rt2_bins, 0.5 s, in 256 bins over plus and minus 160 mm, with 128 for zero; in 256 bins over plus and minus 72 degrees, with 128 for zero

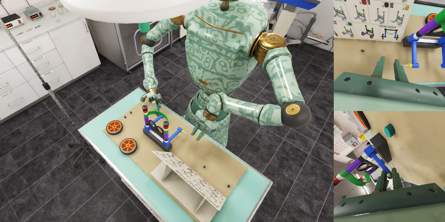R 427 -104 64, 52 81 -27, -47 0 -88, 15. L 430 172 129, 52 -9 -85, -17 -99 0, 27. Base. Camera 878 424 958, -44 -44 -78, -69 73 -2

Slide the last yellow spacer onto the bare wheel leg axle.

0 128 128 128 128 129 128 194 128 128 129 128 128 128 193 128 128 128
